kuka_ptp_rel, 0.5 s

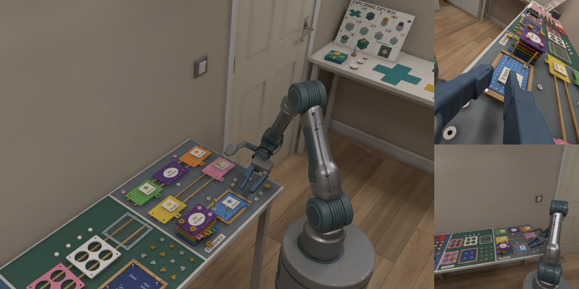R joints 52 33 121 47 81 11, 368 -139 870, 22 87 -44, 97 -18 14, 23. Torso joints 58. Base. Camera 90 1227 2148, 22 -76 -61, -95 -31 4

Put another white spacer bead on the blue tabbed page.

PTP_REL {A1 5.52, A2 2.50, A3 3.25, A4 -2.40, A5 -3.47, A6 -4.74}
